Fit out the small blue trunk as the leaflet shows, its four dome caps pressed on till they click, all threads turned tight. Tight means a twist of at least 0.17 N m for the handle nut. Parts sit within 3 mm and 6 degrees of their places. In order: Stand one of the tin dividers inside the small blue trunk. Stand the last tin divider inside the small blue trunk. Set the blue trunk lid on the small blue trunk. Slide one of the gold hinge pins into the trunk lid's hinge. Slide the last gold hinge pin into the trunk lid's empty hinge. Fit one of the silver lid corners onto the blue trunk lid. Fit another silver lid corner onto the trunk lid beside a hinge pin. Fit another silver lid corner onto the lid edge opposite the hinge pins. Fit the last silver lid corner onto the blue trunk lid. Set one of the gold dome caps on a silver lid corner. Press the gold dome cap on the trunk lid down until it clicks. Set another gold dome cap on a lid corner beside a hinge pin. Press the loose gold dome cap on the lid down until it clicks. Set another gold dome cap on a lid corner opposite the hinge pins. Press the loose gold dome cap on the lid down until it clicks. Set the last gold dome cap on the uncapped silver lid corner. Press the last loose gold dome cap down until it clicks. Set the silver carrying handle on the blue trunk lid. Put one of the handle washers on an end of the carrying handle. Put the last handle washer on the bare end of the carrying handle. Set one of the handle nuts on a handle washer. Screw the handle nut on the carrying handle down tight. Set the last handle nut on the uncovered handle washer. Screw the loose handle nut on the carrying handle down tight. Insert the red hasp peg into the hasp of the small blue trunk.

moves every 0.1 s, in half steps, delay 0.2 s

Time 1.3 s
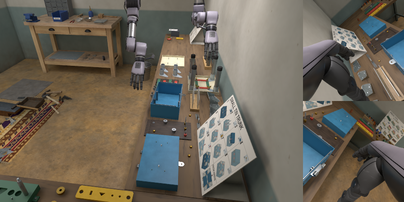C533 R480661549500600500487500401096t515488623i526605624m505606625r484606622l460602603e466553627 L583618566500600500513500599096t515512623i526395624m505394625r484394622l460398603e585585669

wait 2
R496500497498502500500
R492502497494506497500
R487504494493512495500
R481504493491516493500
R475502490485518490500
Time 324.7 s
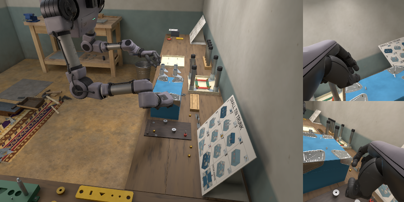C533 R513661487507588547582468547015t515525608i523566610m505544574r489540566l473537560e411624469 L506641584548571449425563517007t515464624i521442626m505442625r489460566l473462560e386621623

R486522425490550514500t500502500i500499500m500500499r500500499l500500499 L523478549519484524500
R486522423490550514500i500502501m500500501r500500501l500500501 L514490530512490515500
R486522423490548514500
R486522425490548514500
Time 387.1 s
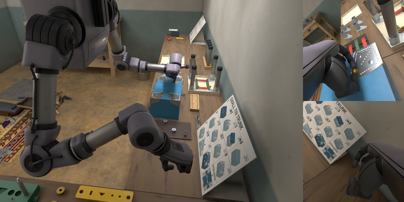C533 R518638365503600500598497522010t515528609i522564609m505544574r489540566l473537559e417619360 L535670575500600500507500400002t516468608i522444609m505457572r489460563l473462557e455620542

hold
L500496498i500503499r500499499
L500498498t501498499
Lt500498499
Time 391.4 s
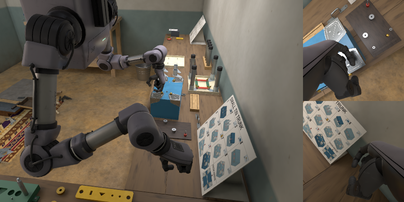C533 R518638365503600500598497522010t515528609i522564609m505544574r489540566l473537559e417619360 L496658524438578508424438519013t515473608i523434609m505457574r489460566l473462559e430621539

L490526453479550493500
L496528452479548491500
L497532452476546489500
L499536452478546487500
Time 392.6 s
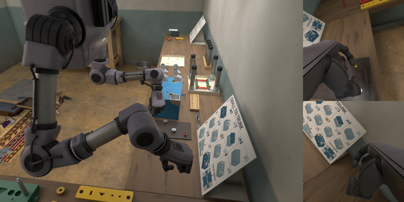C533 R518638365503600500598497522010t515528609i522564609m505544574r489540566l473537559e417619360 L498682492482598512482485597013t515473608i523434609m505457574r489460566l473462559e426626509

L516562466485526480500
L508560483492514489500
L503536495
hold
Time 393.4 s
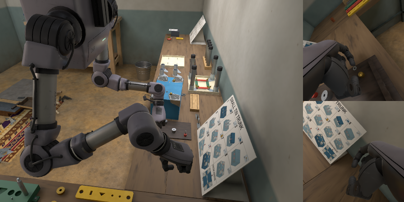C533 R518638365503600500598497522010t515528609i522564609m505544574r489540566l473537559e417619360 L502698483500600500504500600013t515473608i523434609m505457574r489460566l473462559e430627506

hold
L500500498
hold
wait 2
L498514502
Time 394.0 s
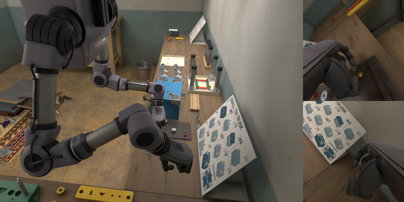C533 R518638365503600500598497522010t515528609i522564609m505544574r489540566l473537559e417619360 L502698482500600500504500600013t515473608i523434609m505457574r489460566l473462559e430627506

L499526504
L501530504
L500526502
L500520500
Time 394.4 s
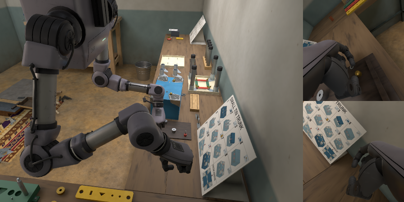C533 R518638365503600500598497522010t515528609i522564609m505544574r489540566l473537559e417619360 L502703483500600500504500600013t515473608i523434609m505457574r489460566l473462559e432627506

L500514500
L500508500
hold
Lt500500501
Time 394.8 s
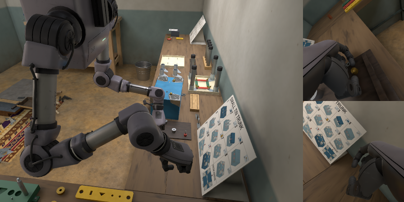C533 R518638365503600500598497522010t515528609i522564609m505544574r489540566l473537559e417619360 L502706483500600500504500600013t516473608i523434609m505457574r489460566l473462559e433627506

Li500500501
Lt500498501i500501501
Lt500495501i500504501
hold
Lt500497500i500505500
Li500505500
Lt500499500i500505500
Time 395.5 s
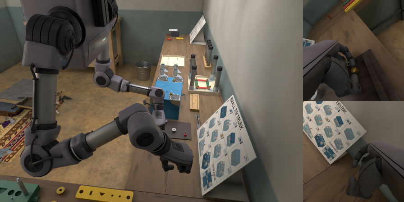C533 R518638365503600500598497522010t515528609i522564609m505544574r489540566l473537559e417619360 L502706483500600500504500600006t516469608i522438609m505457574r489460566l473462559e433627506

Lt500498500i500504500
Lt500497501i500504501
Lt500501500i500501500
Lt500498499i500502498m500500498r500500498l500500498
Li500502498m500500497r500500497
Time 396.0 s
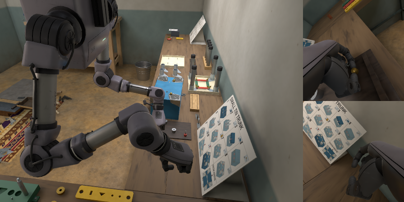C533 R518638365503600500598497522010t515528609i522564609m505544574r489540566l473537559e417619360 L502705483500600500504500600003t516468608i522443610m505457574r489460566l473462559e433627506

Lt501496499i500504499m500500497l500500497
Lm500500497r500500497
Lm500500497r500500497l500500498
Lm500500497l500500498
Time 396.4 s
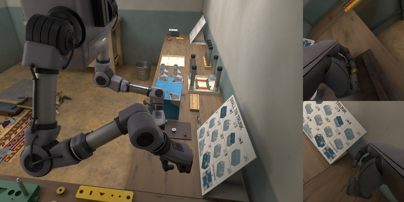C533 R518638365503600500598497522010t515528609i522564609m505544574r489540566l473537559e417619360 L502706483500600500504500600002t516467607i522444609m505457571r489460563l473462557e433628506

L498500500m500500497r500499497l500500498
L498482500
L498458500t500496499m500499498l500499498
L501430506t500498500i500502499r500499500l500499499
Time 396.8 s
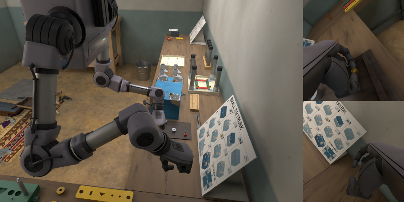C533 R518638365503600500598497522010t515528609i522564609m505544574r489540566l473537559e417619360 L502705483500600500504500600002t516468608i522444609m505457567r488459559l473462554e432627506

L502410516m500500501r500500501l500499500
L502404530
L504406544500502502500t501497499l500500501
L504414560500504502500t501495498i500504498
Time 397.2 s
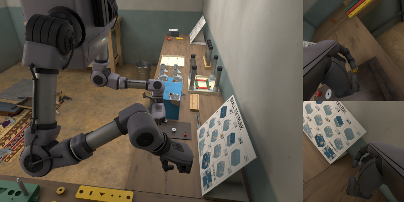C533 R518638365503600500598497522010t515528609i522564609m505544574r489540566l473537559e417619360 L502689485501600500504500600003t515468608i522444609m505456566r488459559l473461553e428627510

L504424574m500500499
L501436585500504500500t501495498r500499499l500499499
L498444589m500499498
L499452593498504502500r500499498
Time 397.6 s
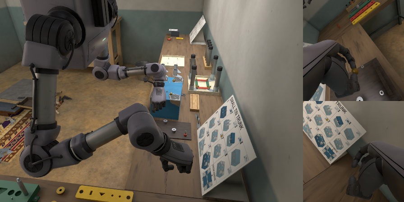C533 R518638365503600500598497522010t515528609i522564609m505544574r489540566l473537559e417619359 L503671499501600501506499600002t515467608i522444609m505456567r488459559l473461554e428622536

L499458597498504502500l500500499
L500466601498504500500
L502474603498504500500
L508480604498506500500
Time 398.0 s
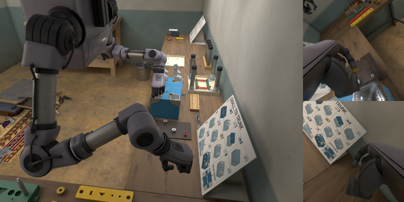C533 R518638365503600500598497522010t515528609i522564609m505544574r489540566l473537559e417619359 L502661519500600501510499600002t515467608i522444609m505455565r488458557l472461553e434595574

L514484605
L522490606500504500500t501497499r500500501
L530494603502504500500i500503499m500501501r500501502l500500501
L537498596500504500500m500501502l500500502
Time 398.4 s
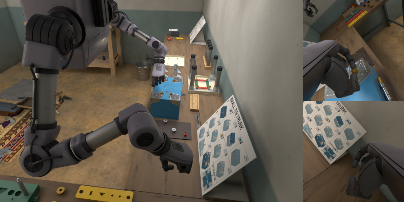C533 R518638365503600500598497522010t515528609i522564609m505544574r489540566l473537559e417619359 L504657542500600500513500599002t515467608i522444609m505455565r488458557l472461552e450562591

L547500596500504500500r500501502
L552506588500506500500m500500502
L558510583
L560516573502504502500i500504498
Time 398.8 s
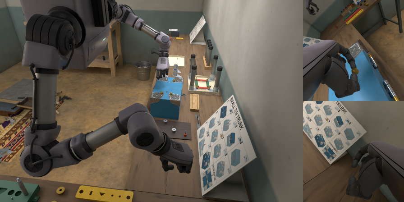C533 R518638365503600500598497522010t515528609i522564609m505544574r489540566l473537559e417619360 L513656563501600500516500599002t515467608i522444610m505456567r488459560l473461554e451571588

L554524557t501496499m500500499r500500499
L528536528502502502500l500500499
L501542506i500505497m500500498r500499498
L492530499t501495498m500499498l500500498
